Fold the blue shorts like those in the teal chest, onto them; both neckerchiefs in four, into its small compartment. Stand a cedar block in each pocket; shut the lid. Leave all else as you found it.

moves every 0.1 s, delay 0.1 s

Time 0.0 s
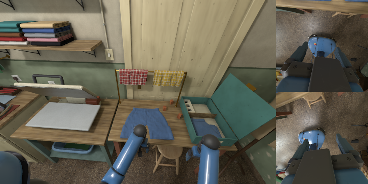C538 R589692319500600500598500480094e560658249 L501698338500600500598500480094e459657272 E511538

hold
B501503498
B503510491
B506520482
B509530474
B512539467
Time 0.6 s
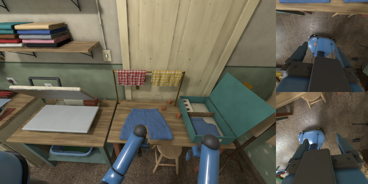C538 R588692319500600500598500480094e558658249 L500698338500600500598500480094e457657273 E511538

B514546461
B517553455
B519557450
B520560446
B521562445
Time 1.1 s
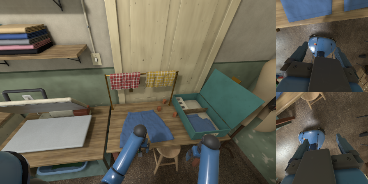C538 R589692319500600500598500480094e560658249 L501698338500600500598500480094e459657273 E511538

B521563445
B521561446
B520559447
B518555451
B516550456
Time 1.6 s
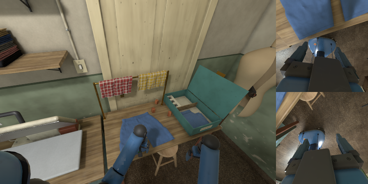C538 R589692319500600500598500480094e560658248 L501698338500600500598500480094e460657272 E511538

B513542463
B511535469
B508526477
B505517485
hold
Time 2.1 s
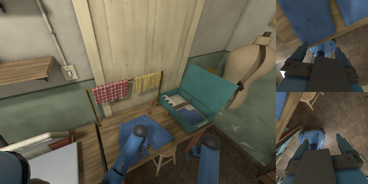C538 R589692318500600500598500480094e561658248 L502698338500600500598500480094e460657272 E511538

hold
hold
hold
hold
hold
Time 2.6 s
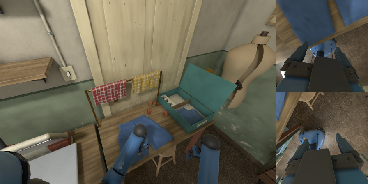C538 R589692319500600500598500480094e559658249 L501698338500600500598500480094e458657273 E511538

B500500500 E500501
E500515
E501537
E502555
E502555
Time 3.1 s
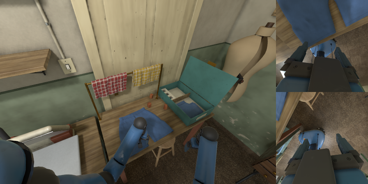C545 R589690320500600500598500480094e559656250 L501696339500600500598500480094e459655274 E511545

hold
hold
hold
hold
hold
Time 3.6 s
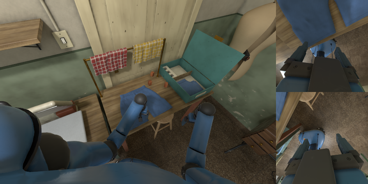C552 R590688321500600500598500480094e560654251 L502694341500600500598500480094e460653275 E512553

hold
hold
R493499502500499500500 L493498509500498500497
R486498504501497500495 L485495519500495500490
R478498507502496501500 L477493529501491500500
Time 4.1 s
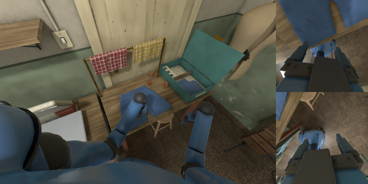C552 R587687322500600501598500482094e559654251 L499693345500600500599500483090e459652278 E512553

R471497508502495501492 L472492536501489500488
R467497508502494501500 L471491538501489500500
R466497508502494501500 L472491537501488501493
R465497508502494501497 L474492536501488501500
R464498507503494501494 L476493535502489501494
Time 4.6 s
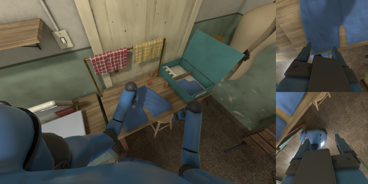C552 R569686326499600504600502492083e556654250 L484688365500600501600500505071e459648291 E512553

R463498506503494501500 L477494533502489500500
R462499506502494501495 L479495531501489500496
R461499506503493501500 L480497531501490500500
R459499505503493501496 L481498532501491501496
R457500505503492501500 L482497531501492501500
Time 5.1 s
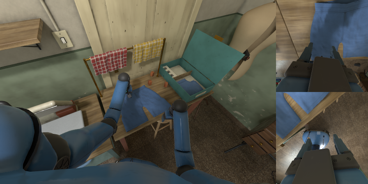C552 R547685330497600509600503505071e552654249 L472686383499600503597501525057e457641304 E512553

R455500505504492501495 L482497531501493500496
R454499504504492501500 L483498530501493500500
R453499503503492501495 L484498528501493500496
R453499502503492501500 L486498524501493500500
R453499501504492501496 L488498521501492500497
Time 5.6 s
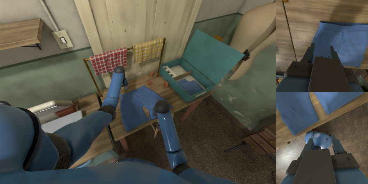C552 R522685332494599515598503520061e548654251 L463686399498600503593500538049e455631317 E512553

R454500500504492501500 L491498516501493500500
R454500498503491501495 L494499512501494500500
R454499497503491501500 L496499509501496500500
R455499496504491500495 L497499507
R455500495504491500500 L498500505
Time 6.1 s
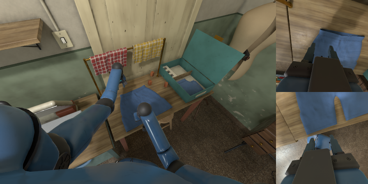C552 R496685331491597520593501536047e541653254 L460685405498600504589500546046e454626323 E512553

R457500494504491500497 L498500504500499500497
R465499494503492500500 L498499502500499500497
R475499495502495500500 L499499501
R487500497501498501500
hold
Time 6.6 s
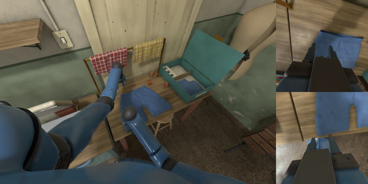C552 R480685328489596524588498547044e535651255 L459685407498600504588500547043e454624325 E512553

hold
R501499500
hold
hold
R500500500
R500504500e500504500 L500503500e500505499
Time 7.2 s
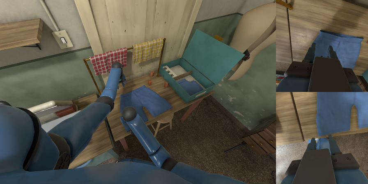C552 R480685328488596524588499547044e535651255 L459685407498600504588500547043e453624325 E512553

R500510500e500511500 L500510500e500512499
R500517500e500517500 L500517500e500518499
R500522500e500520499 L500523500e500521499
R500527500e501521498 L500527500e500521500
R500524500e501521499 L500524500e500521500
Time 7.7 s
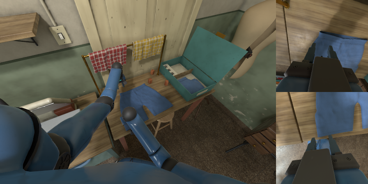C552 R480687328489596524588499547044e536651255 L459687407498600504588500547043e453624325 E512553

R500521500e500521499 L500520500e500521499
R500519499e500521500 L500519500e500521499
R500520499e500521500 L500520500e500521499
R500520500e500521500 L500520500e500522499
R500520500e500521500 L500520500e500522499
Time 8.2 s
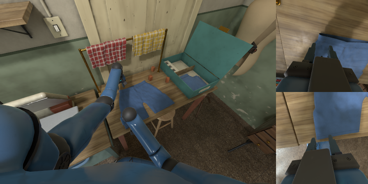C552 R480687328488596524588499547044e536651255 L459687407498600504588500547043e453624325 E512553

R500521500e500521500 L500521500e500522499
R500519500e500521500 L501518500e500522499
R500512500e499519501 L501512500e500520499
R500504500 L500505500
hold
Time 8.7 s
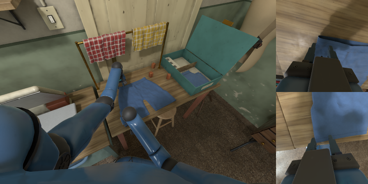C552 R480685328488596524588499547044e535651255 L459685407498600504588500547043e453624324 E512553

hold
hold
hold
R496505499 L499505500
R493509499500499500500 L497510501
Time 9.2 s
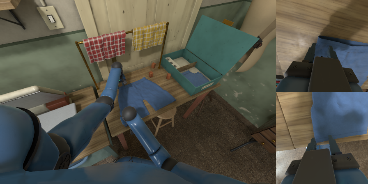C552 R479686328489596524588499547044e535651255 L459686407498600504588500547043e453624325 E512553

R491511500 L496513503501499500500
R490513501 L497514503
R493512501 L498514502
R496511501 L499511501
R498508501 L500507501
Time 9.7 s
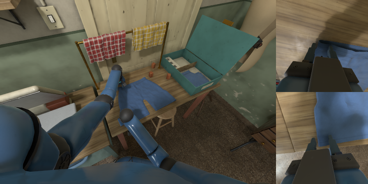C552 R475692329488596524588499548044e534651256 L458693408498600505588500548043e453622326 E512553

R500504501 L501504500
R500502500
hold
hold
hold
R500500500 L500501500
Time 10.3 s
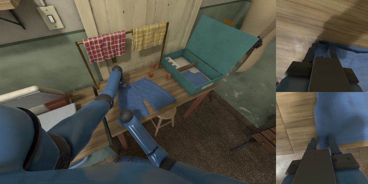C552 R475694329488596524588499548044e534651256 L458694408498600505588500548043e453622327 E512553

R500502501 L500502500
R500503501 L499503500
R500502501 L499503500
R500502500 L500503500
R500503500 L500504500
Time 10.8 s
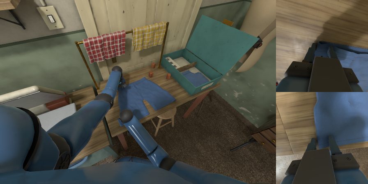C552 R475695329488596524588499548044e534651256 L458695408498600505588499548043e453621327 E512553

R499503501
R500503501500500499500
hold
hold
R500503501 L500504500
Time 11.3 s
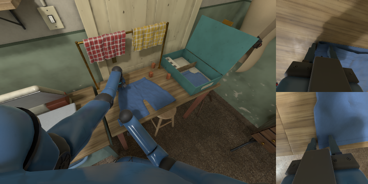C552 R475695330489596524588498548044e533651257 L458695409498600505588499548043e453621328 E512553

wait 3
R500504501500500501494 L499504500499500501492
hold
R500503500 L500505500
L500504500500500500500
R499504501
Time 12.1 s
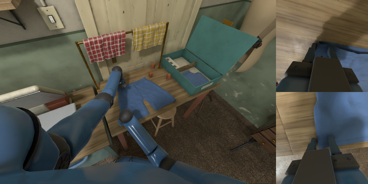C552 R475695330489596525588498547038e533651257 L458695409498600505588499548041e453621328 E512553

hold
L498504499499500501503
R500503500
R500503500499500500490 L499505499499500501495
R499504500499500500490
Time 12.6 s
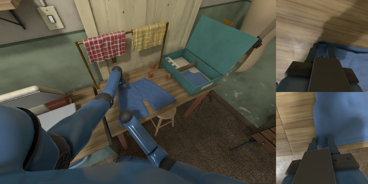C552 R474695330489596525588498547038e533651257 L458695409499600505588499548036e452621328 E512553

R499504500500500500490 L499504499
L499504500500500501490
R500504500499500501503 L499504500500500501490
L499504499499500501503
R500504500499499500496 L498504499499500501496
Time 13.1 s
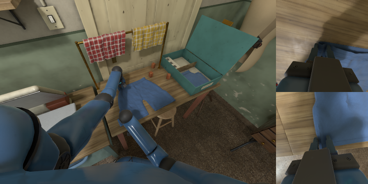C552 R474695330489596525588498547029e533651257 L458695409498600505588499548029e453621328 E512553

hold
hold
hold
hold
hold
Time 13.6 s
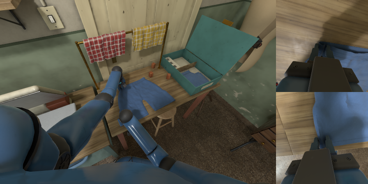C552 R474695330489596525588498548025e533651257 L458695409498600505588499548025e452621328 E512553

R499504500500500500492 L499504499500500500492
hold
hold
R499503499499500501500
R499504499499500501494 L499504499499500501494
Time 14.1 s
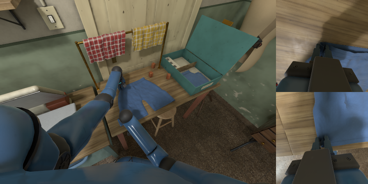C552 R474695330489596525588498548018e533651257 L458695409499600506588499548018e452621328 E512553

hold
hold
hold
R500504500499500500494 L499505499499500500494
R500504500499500500494 L499505499499500500494
L499504499
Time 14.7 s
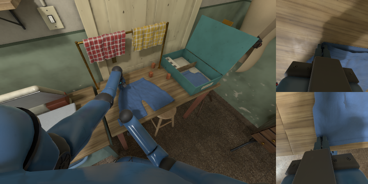C552 R474695330488596525588498548007e533651257 L458695409499600505588499548009e453620328 E512553

L499504499500500501500
hold
hold
hold
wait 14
L499505500
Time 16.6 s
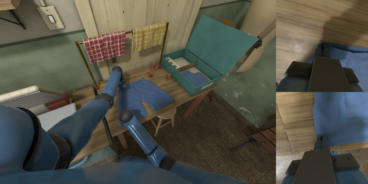C552 R474695330488596524588499548006e533651257 L458695409498600505588499548009e453621328 E512553

hold
L499504499
hold
hold
hold
hold
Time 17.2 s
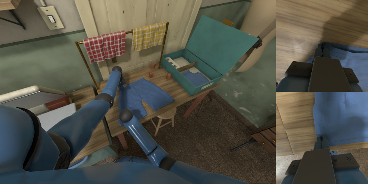C552 R474695330488596524588499548006e533651257 L458695409498600505588499548009e453621328 E512553

hold
hold
hold
hold
hold
hold
hold
hold
hold
L499505500
hold
L499504500
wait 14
R501499500500501500500 L499501500
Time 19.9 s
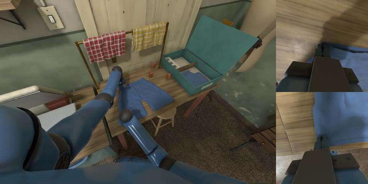C552 R474695330488596524588499548006e533651257 L458695409498600505588499548009e453621328 E512553

R501493500500501501500 L499498500
R502485502500501503500 L500494501
R503478502500501504495 L501490501500501501500
R504477502500500504500 L502488500
R506477503500500504500 L503487501500500501500
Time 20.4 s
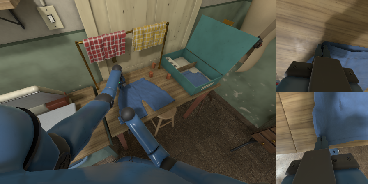C552 R476686330483595525588503547004e535651256 L458691409497600505588500547009e453622327 E512553

R507478504500500504500 L503488502
R509479505500500504500 L503489503501500501500
R510480506500500504500 L504490503
R511481507500501504500 L505490503501500501500
R512481507500501504500 L505489503
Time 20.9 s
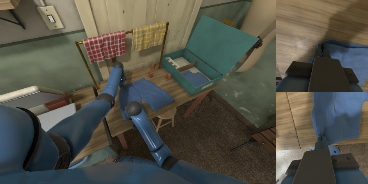C552 R481675333476594525588510546003e537651258 L460686410496600506588501547009e455621327 E512553

R513482507500500503500 L505490502500500501500
R514483507500500503500 L506490503501500502500
R514484508500500503500 L507491504
R515485508500500503500 L507492504500500501500
R516486509499500503500 L506492504500500502500
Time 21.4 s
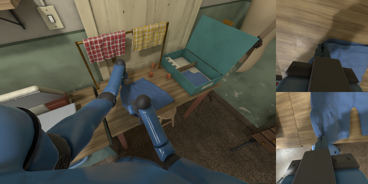C552 R489665338470592525587516546003e539650261 L464680412493600506588503547009e457619329 E512553

R517487509499501503500 L507492503501500502500
R518488509500501503500 L508492503
R518489509500500503500 L507493504501500501500
R518489510499500503500 L507494504501500502500
R519490510499500503500 L508494504500500502500
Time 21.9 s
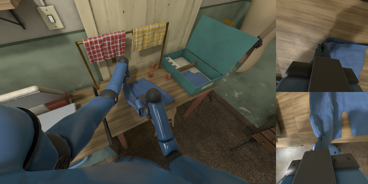C552 R498659343465590524586521546003e542649266 L468677414490599508588505547009e460616330 E512553

R519491510499500503500 L509493505500500502500
R519493510499501503500 L509494505
R520494510499501503500 L509495504501500502500
R520494510499500503500 L508495504
R520495510499500502500 L509495504501500502500
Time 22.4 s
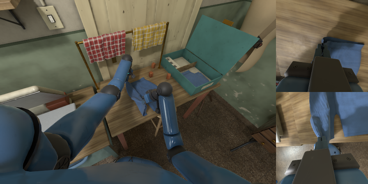C552 R509655349460589523585527545003e546648270 L472674416487599509588508547009e464610333 E512553

R520496510499500502500 L509496505
R519496509499500502500 L508496505500501502500
R516497508499500502500 L507496504
R511499506 L506498502501500501500
R506499503500500501500
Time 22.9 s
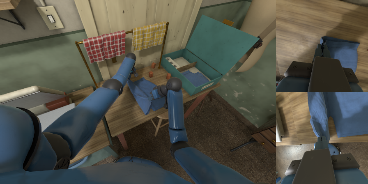C552 R518653353457588521584531544003e549646274 L477672419484598509588510547009e467603336 E512553

L500499500
hold
R499500499
hold
hold
hold
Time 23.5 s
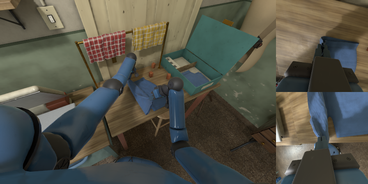C552 R519653354456587521584531544003e550646274 L477672419484598510588510547009e467603336 E512553

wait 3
R499499499 L499500499 B501499500
R498500498 L498500498 B502499500
R498500497 L498499498 B503498501
R497500497 L498500498 B504497501
R496500496 L497500496 B504496501
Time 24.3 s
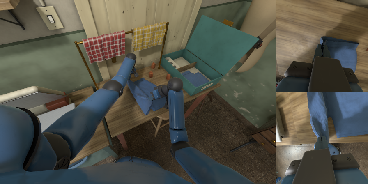C552 R518653353456587522584531544003e550646274 L476672418484598510588510547009e467606335 E512553

R496500495 L496500495 B505496501
R496499494 L495500495 B506495501
R495499494 L495499494 B507494501
R494500494 L495500494 B508494501
R493500493499501500500 L494500494500501501500 B509494501
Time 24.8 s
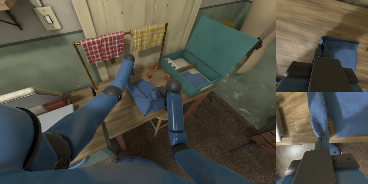C552 R515653350456587522584531544003e549647272 L473672415484598510588510547009e465613331 E512553

R492500492 L493500493 B509493501
R492500491 L492500492 B510492502
R492500491 L492500491 B510492502
R491499491 L492499491 B511491502
R490499490 L491499491 B511491502
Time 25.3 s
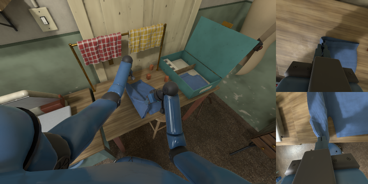C552 R510653345457587521584531543003e547649269 L469672411483598510588510546009e462620327 E512553

R490500490 L491500491500501500500 B512491502
R490500490500501500500 L491500491 B512490502
R490499489 L490500490 B513490502
R490500489 L490500490 B513490502
R489500489 L491499490 B513490502
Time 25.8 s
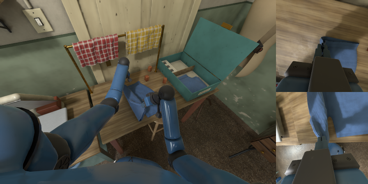C552 R505653339457587522585531543003e545650264 L464672405484598510589510545009e459627322 E512553

R489500489 L490500490 B513490503
R489499489500501501500 L490500489499501500500 B513490503
R489499489 L490500490 B513489502
R489500489 L490499490 B513489502
R490500489 L490499490 B513490502
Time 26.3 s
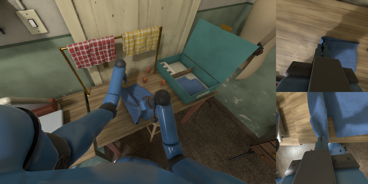C552 R499653333456587522585532542003e544651260 L458672400484598510589510544009e456632317 E512553

R489499489 L490500490 B513490502
R489500490 L490501490 B512490502
R490500490500501500500 L491500491500501500500 B512491502
R490499490 L491499491 B512491502
R490499490 L491499491 B511491502
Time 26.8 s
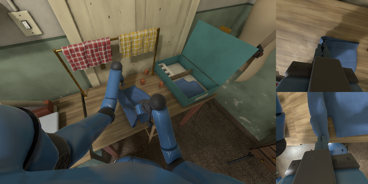C552 R493653328457587523585532541003e543652257 L453672395484598510590510543009e454636312 E512553

R491500491 L492500491 B511491502
R492500492 L493500492 B510492502
R492499492 L492500493 B510493502
R492499492 L492500493 B509493501
R492500493 L493499494 B508493501
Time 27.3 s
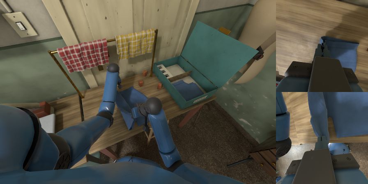C552 R488653323457587523585532541003e542652255 L449672390484598510589510543009e452639309 E512553

R493500494500501500500 L494499494500501500500 B507494501
R495500494 L495499494 B507495501
R495500495 L496500495 B506495501
R495499496 L496500497 B505496501
R496499496 L496500497 B504497501
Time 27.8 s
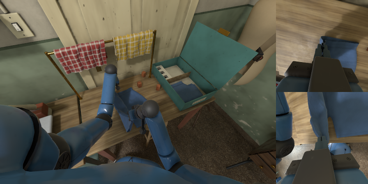C552 R485653320457587523586532540003e541653253 L446672388484598510590510543009e450640306 E512553

L497499497 B504497501
R498500498 L498499498
L499499499 B501499500
L499500499
R499499499
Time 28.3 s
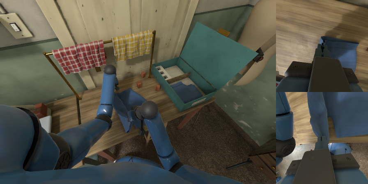C552 R484653320457587523586532540003e541653253 L445672387484598510590510543009e450641306 E512553

hold
hold
hold
hold
hold
hold
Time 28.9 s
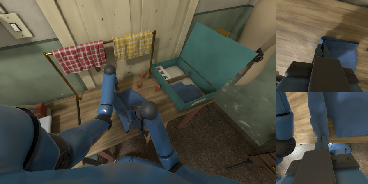C552 R484653320457587523586532540003e541653253 L445672387484598510590510543009e450641306 E512553

R504500502 L503498501
R510500504499500501500 L506497502501500501500
R516499506498500502500 L509496504501500503500
R519499508498500503500 L512495505501500503500
R520500510499499503500 L514495506501500503500
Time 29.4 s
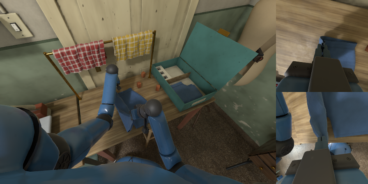C552 R490653322454586522585535540003e544653254 L449671388481598511589512543009e452640307 E512553

R520500510499499502500 L513497506501501503500
R520500509498500502500 L512498506501501503500
R520501509498500502500 L512499506501500503500
R520503509498500502500 L513500505501500503500
R520505509498500502500 L513501505501501504500
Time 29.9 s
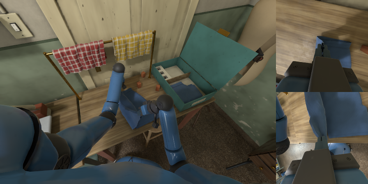C552 R501654328450585518583540540003e547653256 L456670392476596513589517542009e457638309 E512553

R519506509498500502500 L513502506501501504500
R519508508498499502500 L513502506501500504500
R519508508497499502500 L512502506500500504500
R519509508497500502500 L512502506500501504500
R518510509497499502500 L512503505501501504500
